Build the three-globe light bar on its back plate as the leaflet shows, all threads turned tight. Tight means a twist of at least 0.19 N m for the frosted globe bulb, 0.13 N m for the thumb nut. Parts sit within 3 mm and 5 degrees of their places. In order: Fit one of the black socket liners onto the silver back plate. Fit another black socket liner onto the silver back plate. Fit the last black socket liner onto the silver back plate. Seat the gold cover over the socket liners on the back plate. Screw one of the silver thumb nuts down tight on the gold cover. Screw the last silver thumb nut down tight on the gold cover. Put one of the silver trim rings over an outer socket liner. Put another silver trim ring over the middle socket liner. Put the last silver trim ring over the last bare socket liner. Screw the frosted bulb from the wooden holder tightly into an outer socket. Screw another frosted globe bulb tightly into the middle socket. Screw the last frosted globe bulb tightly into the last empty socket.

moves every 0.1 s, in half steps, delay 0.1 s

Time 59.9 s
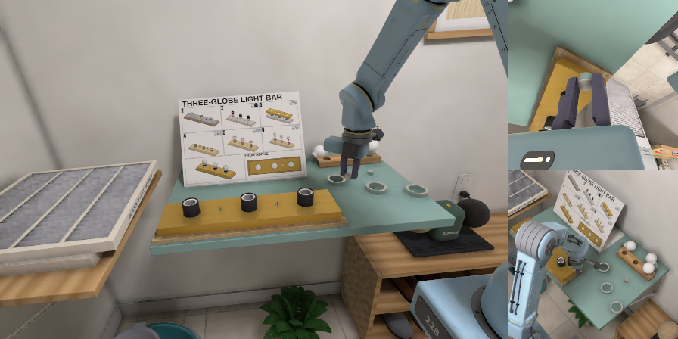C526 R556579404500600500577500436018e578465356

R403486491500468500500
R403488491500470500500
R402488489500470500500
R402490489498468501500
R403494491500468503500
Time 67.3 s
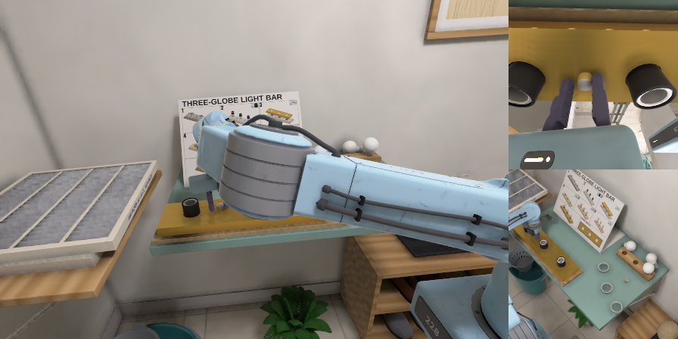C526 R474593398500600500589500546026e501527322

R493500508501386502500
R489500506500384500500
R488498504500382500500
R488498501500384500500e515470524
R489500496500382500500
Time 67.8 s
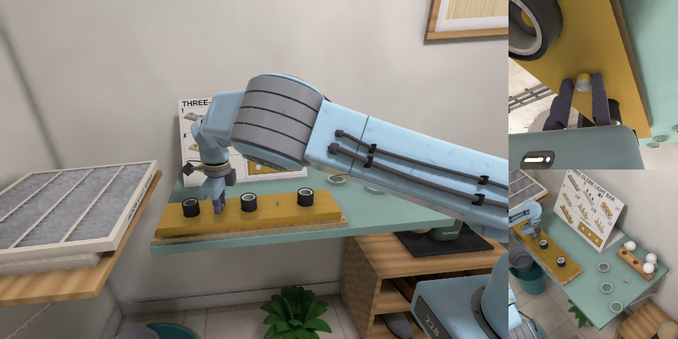C526 R472593399500600500510500600026e505518328

R489502496500382500500
R491498494500382500500
R493500490500382500500
R493500488500382500500
R499500488500386500500
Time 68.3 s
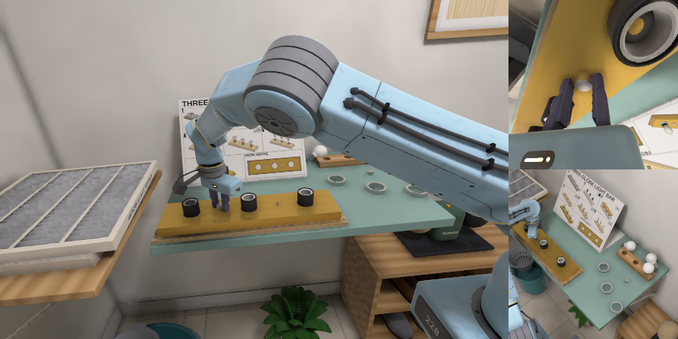C526 R469594398501600500414501551026e510509335

R502500489500384500500
R503500488501384502500
R504500489501382502500e523474520
R508498491500382500500e524478522
R510500493500384500500
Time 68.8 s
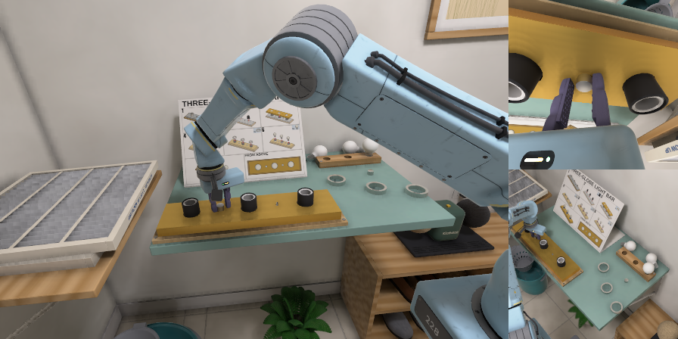C526 R470594394500600500423500436026e518500342

R511500494500384500500
R512500496500384500500
R512500499501382502500
R514500502501382502500
R512500503500382500500
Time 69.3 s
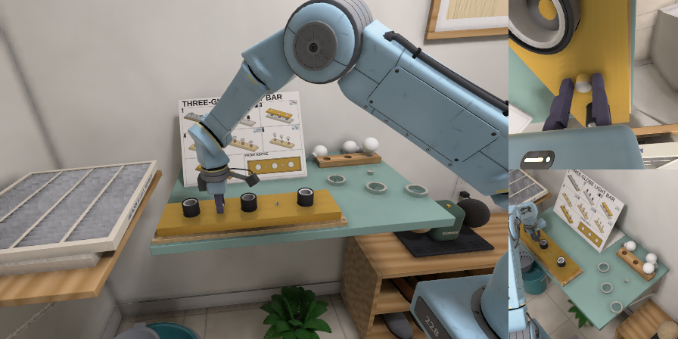C526 R473593393500600501524501403026e526495352

R510500507500384500500
R507500510500386500500
R506500511500388500500
R504500512498388501500
R502500513498390501500
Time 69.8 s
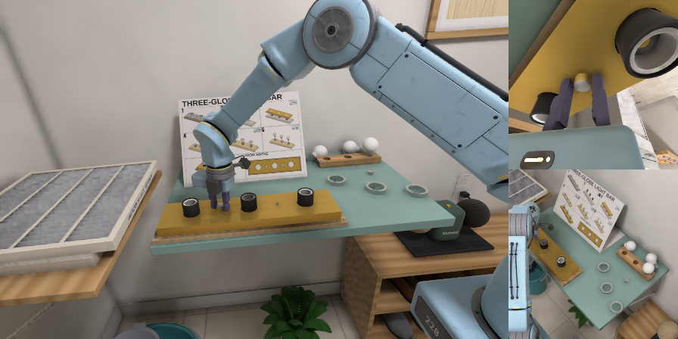C526 R475593395500600500594500467026e532495361

R499500508500422500500
R496502501500468500474
R494500499
hold
R500500500
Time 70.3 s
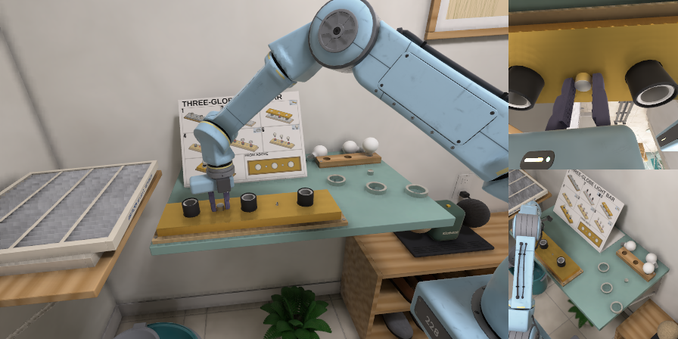C526 R474593397499600500597501523021e535497366

R503500500500502500500
R503500498500536500500
R505500494500582500500
R504500492499608498500e477490460
R501500492499614498500
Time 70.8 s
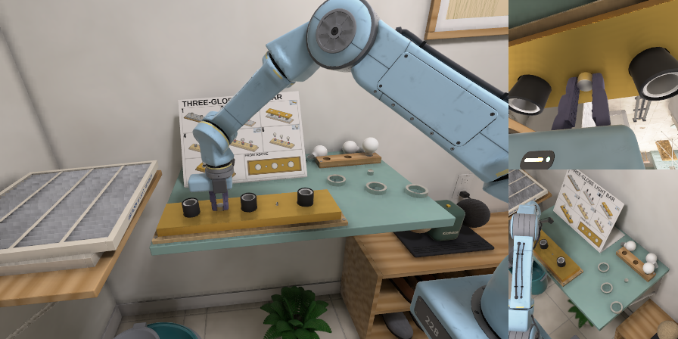C526 R474593396499600500600501495018e534496364

R500500493500616497500
R498500494500618497500
R496500495500618497500
R495500496499620498500
R494500499499622498500
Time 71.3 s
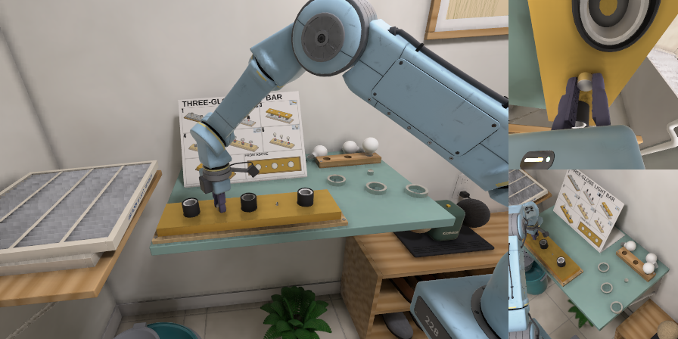C526 R472594394499600500532501405018e525496351

R494500499499622498500
R494500502499620498500
R495500504499620498500
R496500505499620498500
R498500507499620498500
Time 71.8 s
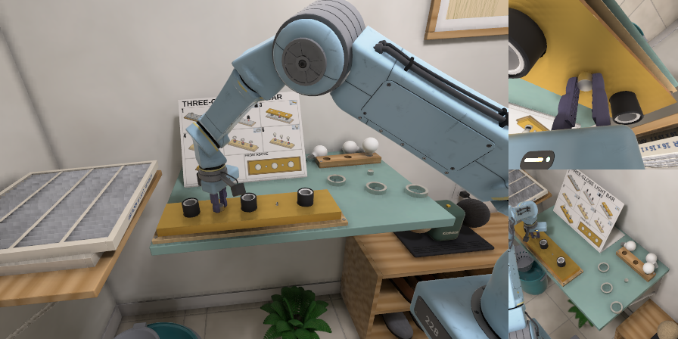C526 R470594395500600501436500423018e519500344

R499500508499620498500
R499500508499620498500e470532467
R502500509499620498500
R504500509499620498500
R506500508500620500500
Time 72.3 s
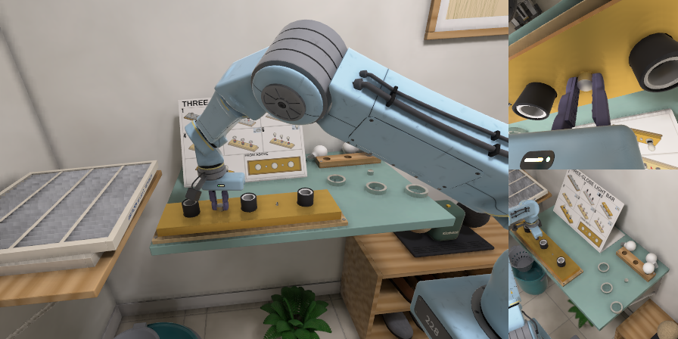C526 R470594397500600500403500524018e512507336

R508500507500620500500
R508500504499618498500
R508500504499618498500
R510500503499618498500e480540470
R510500500500618500500
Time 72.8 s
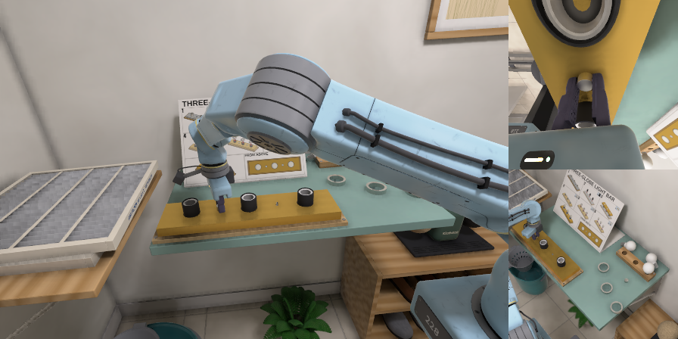C526 R472594399500600500481501598018e506515329

R509500498500618500500
R508500497500618500500
R506500495500616500500
R505500494500614500500
R504498495500590500500e487542480
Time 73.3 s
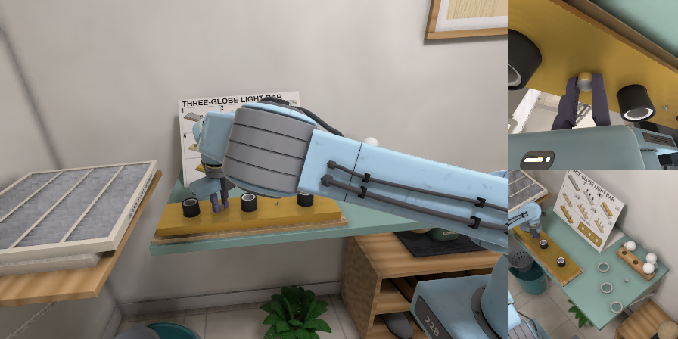C526 R474594397500600499580501559018e501526322

R502498499500546500500
hold
R501498502
hold
R501498502500500500510
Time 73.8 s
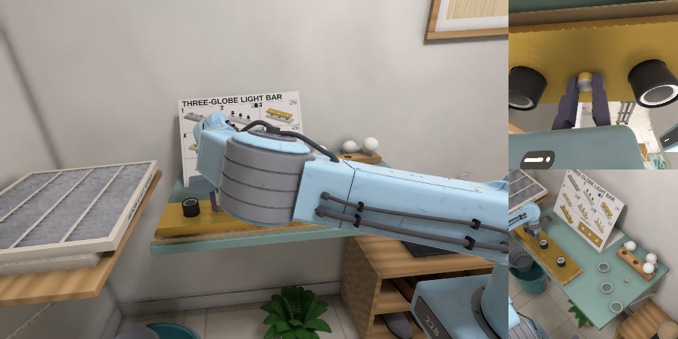C526 R474594397499600500598501522018e499532319

R501498502500500500508
R500500500
hold
R501502502500478500500
R502502506500434500500
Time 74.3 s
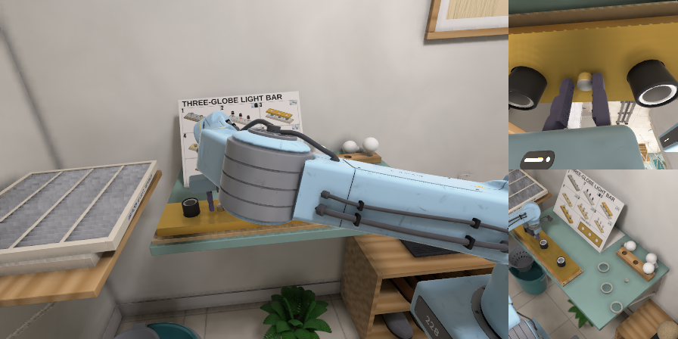C526 R474594397500600499596501528026e500531320

R500500510500400500500
R494498509500384500500
R490498507501382502500
R489500506501384502500
R488500504500384500500
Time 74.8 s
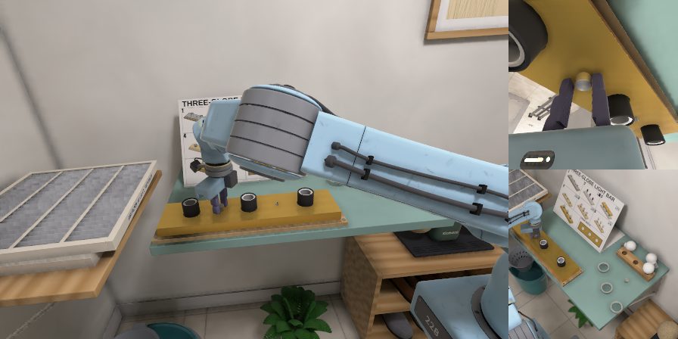C526 R473594399500600499524501597026e504519327

R486500501500382500500
R488498497501382502500e516472521
R490498493501384502500
R491500492502382499500
R493500490502384499500
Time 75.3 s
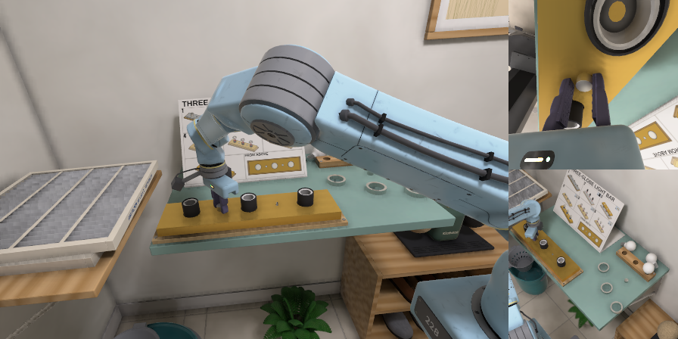C526 R470594398500600500422500563026e509511333

R496500488500384500500
R498500487500382500500
R502500489500384500500
R503500488500384500500
R506500488500382500500
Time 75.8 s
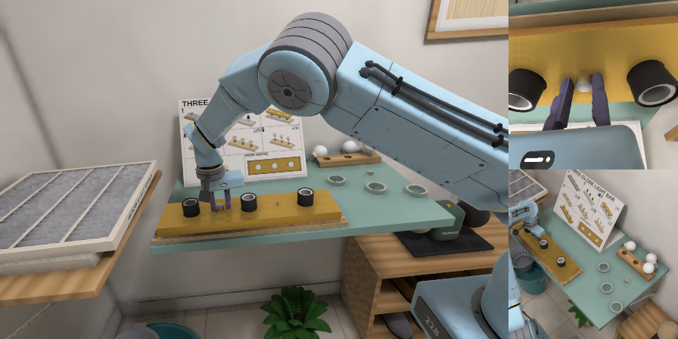C526 R469594395500600500405501468026e514504339

R508500491500384500500
R510500493500384500500
R514500495500384500500
R515500496501382502500e526480528
R513500500501384502500
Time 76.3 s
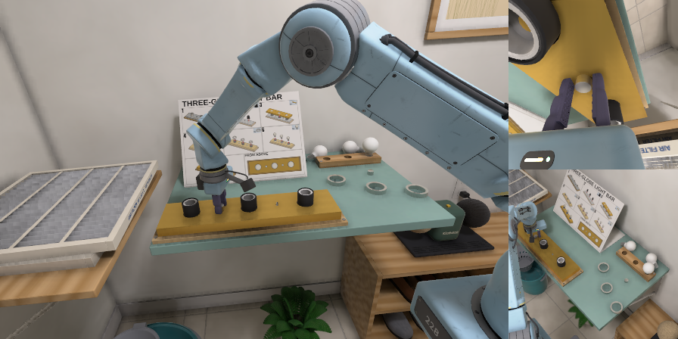C526 R472594393500600500487500401026e522498347

R511500502500384500500
R512500506500382500500
R512500509500384500500
R507500510500386500500
R504500512498388501500
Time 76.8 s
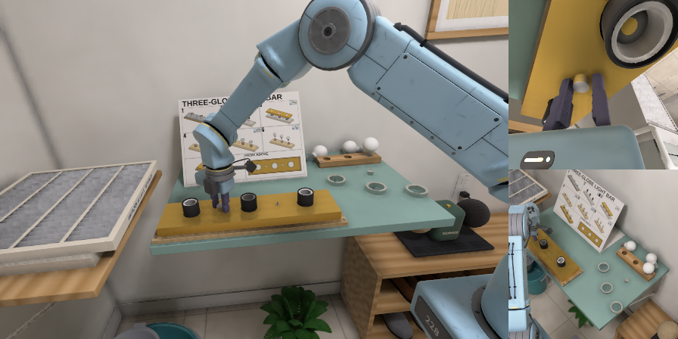C526 R475594395500600501589501454026e531495359

R504500512498388501500
R501500512500400500500
R496500505500440500500
R493500500500480500474
hold
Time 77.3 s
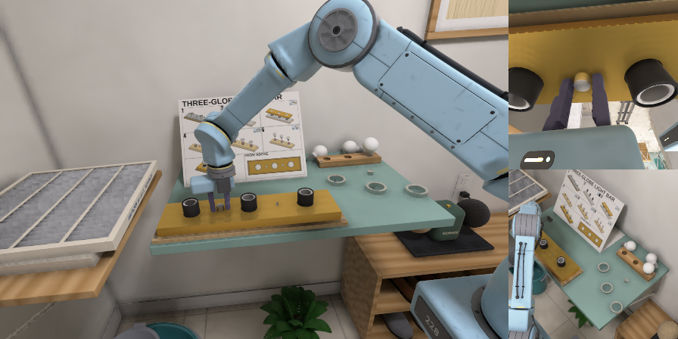C526 R474594397500600500597500522024e535497366

hold
hold
R504500499500512500500
R505500496500554500500
R504500495499594498500
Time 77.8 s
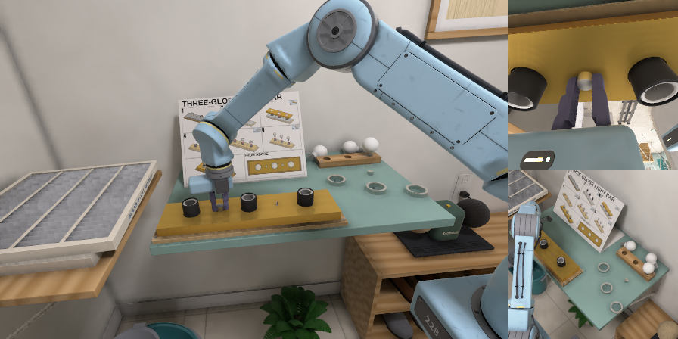C526 R474594396499600500599501514018e535497366

R502500493499610498500
R501500492500616500500
R500500493500618497500e472498453
R498500494500620497500
R496500495500620497500
